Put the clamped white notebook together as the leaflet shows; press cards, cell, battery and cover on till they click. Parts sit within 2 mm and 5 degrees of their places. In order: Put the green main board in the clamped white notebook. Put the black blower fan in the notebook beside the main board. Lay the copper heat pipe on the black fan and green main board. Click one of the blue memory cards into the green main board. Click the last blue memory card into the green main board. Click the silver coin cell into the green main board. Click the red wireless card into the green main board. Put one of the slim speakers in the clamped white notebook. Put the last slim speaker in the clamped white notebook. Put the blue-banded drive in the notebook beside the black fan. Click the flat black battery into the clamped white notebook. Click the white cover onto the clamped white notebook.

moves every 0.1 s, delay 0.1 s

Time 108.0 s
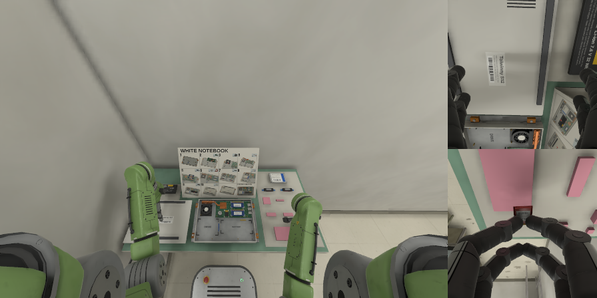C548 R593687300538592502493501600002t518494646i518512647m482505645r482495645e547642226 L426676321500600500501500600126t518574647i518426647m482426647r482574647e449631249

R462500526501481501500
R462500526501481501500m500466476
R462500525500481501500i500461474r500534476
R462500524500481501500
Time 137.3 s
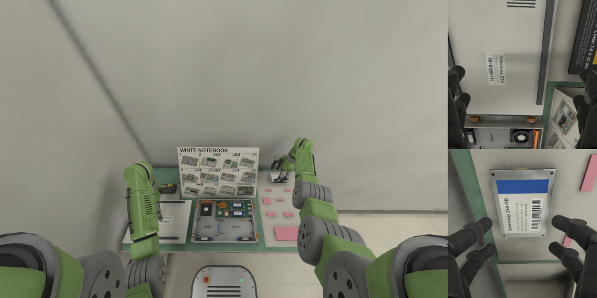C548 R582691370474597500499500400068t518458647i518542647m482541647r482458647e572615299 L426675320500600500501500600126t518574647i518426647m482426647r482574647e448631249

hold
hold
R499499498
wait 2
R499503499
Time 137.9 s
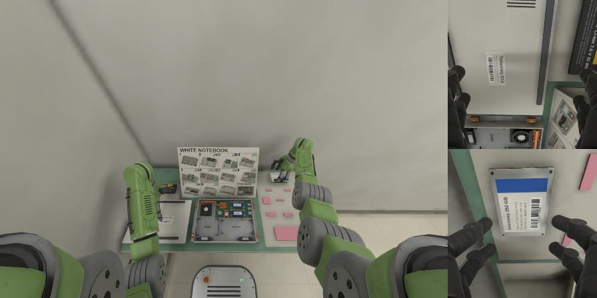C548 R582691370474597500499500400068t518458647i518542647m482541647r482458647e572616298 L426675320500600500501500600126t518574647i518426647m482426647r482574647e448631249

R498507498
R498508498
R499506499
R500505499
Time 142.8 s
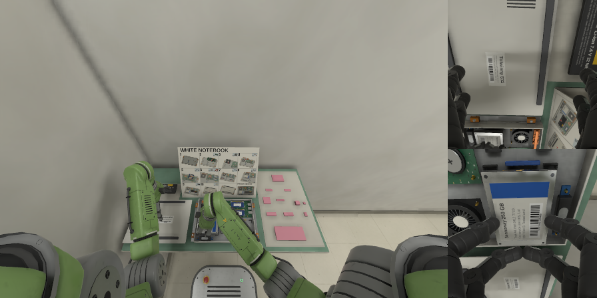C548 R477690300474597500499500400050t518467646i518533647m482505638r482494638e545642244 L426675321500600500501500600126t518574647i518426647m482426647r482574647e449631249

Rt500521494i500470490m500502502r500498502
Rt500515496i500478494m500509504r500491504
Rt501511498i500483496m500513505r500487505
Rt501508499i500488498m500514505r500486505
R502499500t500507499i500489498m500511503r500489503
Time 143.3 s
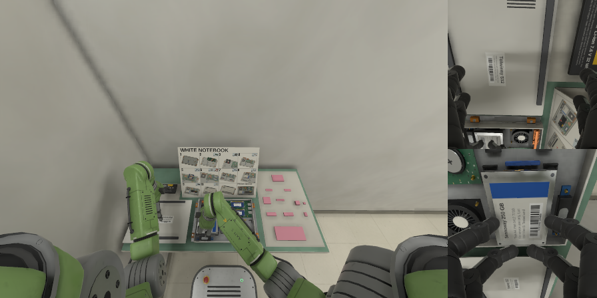C548 R477690300474597500499500400051t519467647i518533647m482517644r482482644e545642244 L426675321500600500501500600126t518574647i518426647m482426647r482574647e449631249

Rt500511498i500484497m500501500r500499500
R501500499t500516496i500476493m500490496r500510496
Rt500524492i500466488m500479491r500521491
Rt500525492i500465487
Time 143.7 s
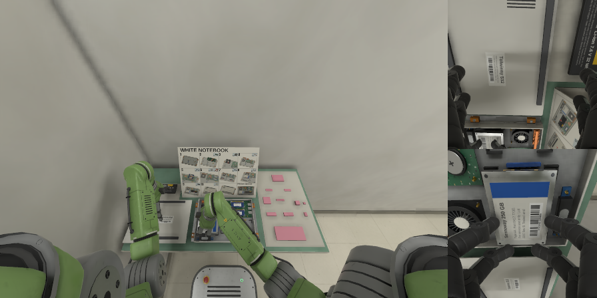C548 R478690300474597500499500400050t518467647i518533647m482511641r482488641e545642244 L426675321500600500501500600126t518574647i518426647m482426647r482574647e449631249

Rt500521494i500470490m500495498r500505498
R500500499500500499500t500516496i500477494m500507504r500493504
R499501498500499499500t500512497i500482495m500512505r500488505
R499502498500499499500t500509498i500487497m500514505r500486505
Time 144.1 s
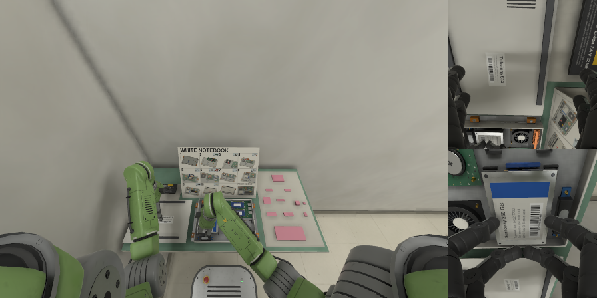C548 R477691300475597500500500400050t518467647i518533647m482512642r482488642e545642244 L426675321500600500501500600126t518574647i518426647m482426647r482574647e449631249

R500503498t500506499i500490498m500513504r500487504
R500504498500500499500t500508498i500488497m500506501r500494501
R500504499t500513497i500480495m500494498r500505498
R500504499t500521494i500470490m500482493r500518493
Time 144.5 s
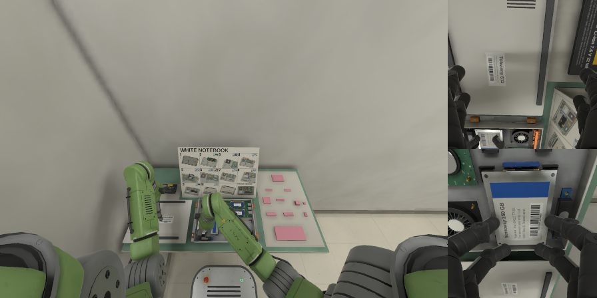C548 R477693300476597500500500400051t518467646i518533647m482521644r482479644e545642245 L426675321500600500501500600126t518574647i518426647m482426647r482574647e449631249

R501503499t500529490i500459483m500473488r500527488
Rt500528490i500460484m500481491r500519491
R501500499t500523493i500467489m500498500r500503500
Rt500517496i500475493m500506504r500494504
Rt500512497i500481495m500512505r500489505
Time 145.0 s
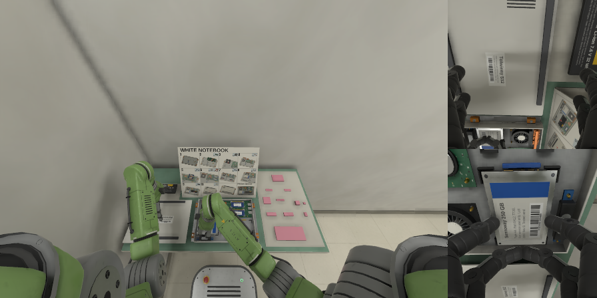C548 R477694300476597500500500400050t518467646i518533647m482506639r482493639e545643244 L426675321500600500501500600126t518574647i518426647m482426647r482574647e449631249

Rt500511498i500484496m500512504r500488504 L500500500t500497500i500503500m500503500r500497500
Rt500507498i500489497m500513503r500487503 L499502505500500499500t500492500i500509500m500509500r500491500
R501499499t500501500i500497499m500516503r500483503 L497504512500500497500t500488500i500512500m500512500r500488500
Rt500496500i500503500m500519503r500482503 L494507521500500495500t500490500i500511500m500511500r500489500
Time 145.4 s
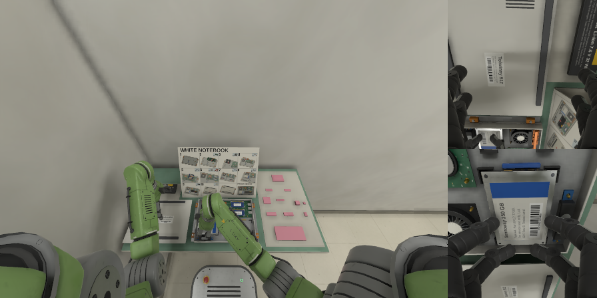C547 R477694300476597500500500400051t518466646i518533647m482520644r482480644e545643245 L426676323502600500501500600119t518568647i518432647m482432647r482568647e448631253

R500497500t500496500i500505500r500486502 L491510530500500493500t500492500i500511500m500511500r500489500
R500493500 L488513537500500491500t500494500i500511500m500511500r500489500
R502488499 L488514540501500490500t500495500i500511500m500511500r500489500
R508484501500503500500i500501500 L488514538501500491500t500494500i500511500m500511500r500489500
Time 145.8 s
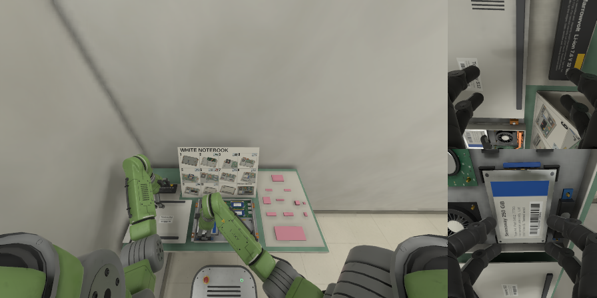C548 R477692300476597500500500400058t518463646i518537646m482536647r482464647e545642245 L422681337513599499501501600094t518557647i518447647m482447647r482553647e440630269

R516482503499508499500r500499500 L490512533501500492500t500493500i500511500m500511500r500489500
R527488504499513498500 L492511526502500494500t500492500i500511500m500511500r500489500
R536495506498517498500 L495511519502500496500t500491500i500505500m500505500r500495500
R540499508498518497500 L498510509t500491500i500505500m500505500r500495500
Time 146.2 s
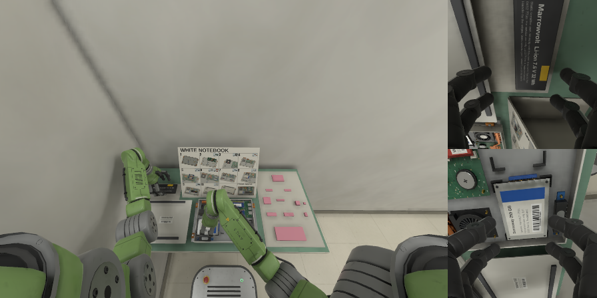C548 R486686301478597502485499401059t518462646i518538646m482537647r482463647e549642241 L418687350525597499501501600073t518548647i518459647m482459647r482541647e434627281

R541500509498519497500 L500507503501499499500t500491500i500504500m500504500r500496500
R541501509498519497500 L501504500t500496500i500502500m500502500r500498500
R540500509498519497500 L500502499t500488498i500521496m500521496r500479496
R540500509498519497500 Lt500498500i500501500m500501500r500499500
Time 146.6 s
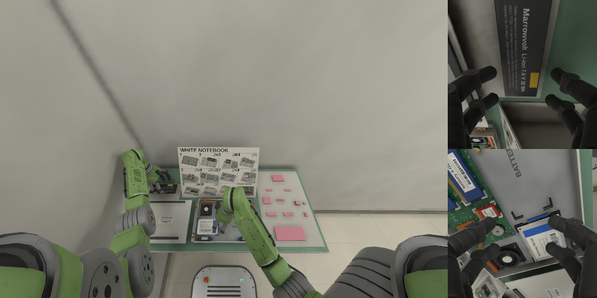C548 R503686306482598504458496409059t518462646i518538646m482537647r482463647e551641237 L417690352526596500501500600060t518539647i518463647m482463647r482537647e433627282

R540500509499519497500 Lt500487498i500515497m500515497r500485497
R540500509499519496500 Lt500502500i500491501m500491501r500509501
R539500509498519496500
R540500509498519497500 Lt500506501
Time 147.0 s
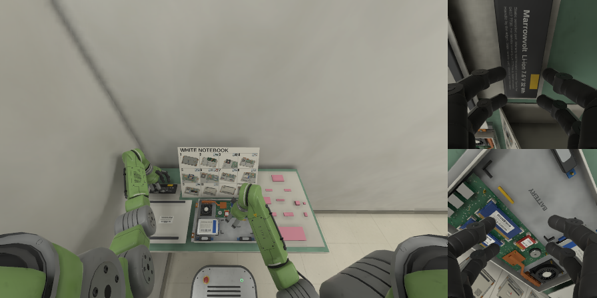C548 R521686310488599506434496425059t518462646i518538646m482537647r482463647e552641235 L417690352526596500501500600044t518532646i518471646m482471646r482529646e433627282

R540500509498519497500
R540500509498519497500
R539499509498518497500
R539499509498518497500
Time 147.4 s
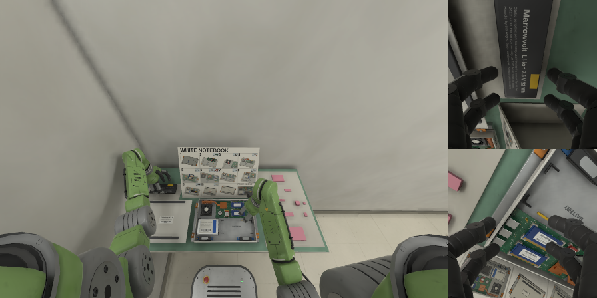C548 R538686314492600506415497447059t518462646i518538646m482537647r482463647e551641236 L417690352526596500501500600055t518536647i518464646m482464646r482536646e433627282

R540500508498519497500
R540500506498519497500
R539500504498519497500
R537499501498518497500
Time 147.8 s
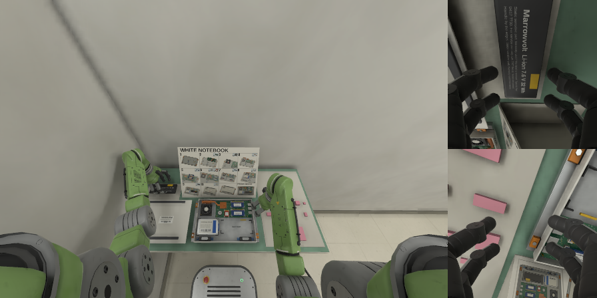C548 R555686318497600504404498473059t518462646i518538646m482537647r482463647e551641241 L417690352526596500501500600055t518536647i518464646m482464646r482536646e433627282

R533499498498516498500
R527499497498513499500
R522500497499510499500
R515500497499507499500
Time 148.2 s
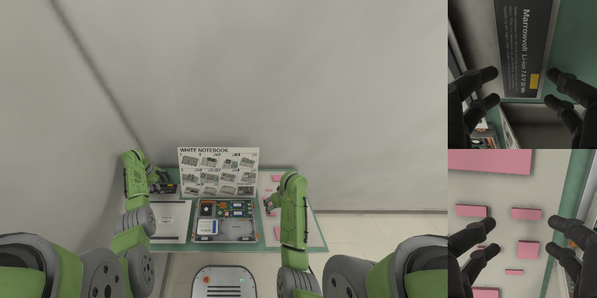C548 R568686317499600501400499495059t518462646i518538646m482537647r482463647e552640243 L417690352526596500501500600055t518536647i518464646m482464646r482536646e433627282

R508499497499504500500
R504499498
R502500499
R501500499500500499500
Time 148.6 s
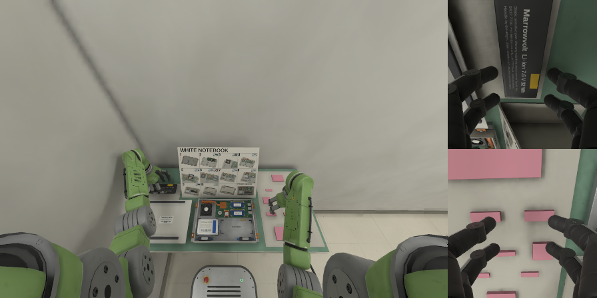C548 R572686317499600500400499501059t518462646i518538646m482537647r482463647e553640244 L417690352526597500501500600055t518536647i518464646m482464646r482536646e433627282

hold
hold
Rt500495500i500506500m500506500r500494500 L501503498500501500500
Rt500489500i500511500m500512500r500488500 L501507498
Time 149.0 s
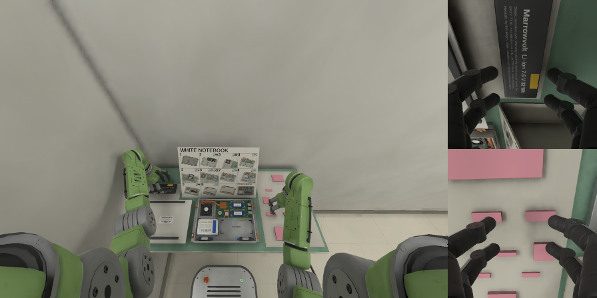C548 R572686317500600500400500501059t518462646i518538646m482537647r482463647e553640244 L417690352526597500501500600055t518536647i518464646m482464646r482536646e433627282

Rt500484500i500516500m500516500r500484500 L501508499
Rt500483500i500518500m500518500r500482500 L500507499500500501500
Rt500483500i500518500m500518500r500482500 L500505499
Rt500486500i500515500m500515500r500485500 L500504499
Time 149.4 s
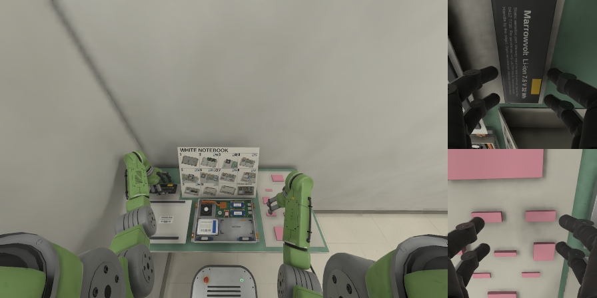C548 R572686317500600500400500501096t518444647i518556647m482556647r482444647e553640244 L418694352526597499502500600055t518536647i518464646m482464646r482536646e433628282

Rm500509499r500491499
hold
hold
hold
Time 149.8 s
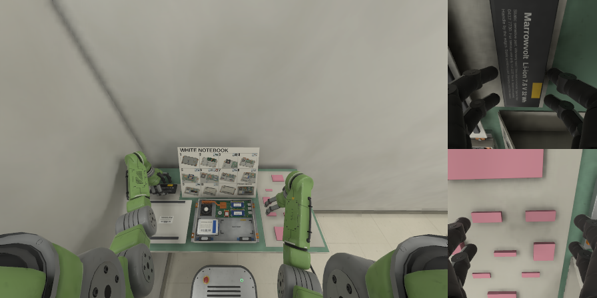C548 R572686317500600500400500501120t518432647i518568647m482567647r482433647e552640244 L417695352526597499502500600055t518536647i518464646m482464646r482536646e433628282

Lt500497500i500503500m500503500r500497500
Lt500492500i500508500m500508500r500492500
Lt500488500i500512500m500512500r500488500
Lt500492500i500508500m500508500r500492500
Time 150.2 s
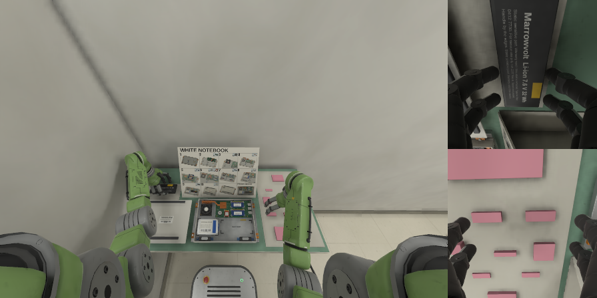C548 R572686317500600500400500501120t518432647i518568647m482568646r482432646e553640244 L417695352526597500502500600046t518531647i518468646m482469646r482531646e433628282

L500498499t500493498i500511498m500510498r500490498
L501494499t500493498i500512497m500510497r500490497
L501487498t500492497i500513496m500509497r500491497
L501479492t500491497i500514496m500507498r500493498
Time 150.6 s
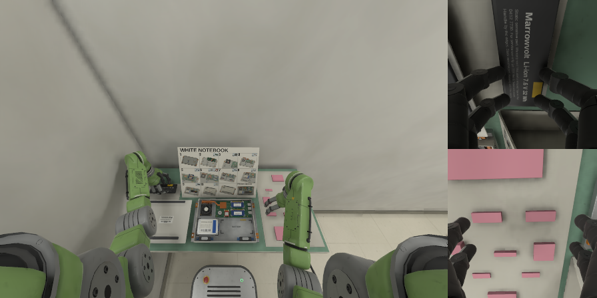C548 R572686317500600500400500501120t518432647i518568647m482568646r482432646e553640244 L418693352526597499502500600038t518526647i518472647m482481644r482519644e433628281

L502476483t500490497i500515496m500505499r500495499
L505483468t500489497i500517495m500504499r500496499
L510493454t500488497i500518495m500504499r500496499
L519499449t500487496i500519494m500504498r500496498
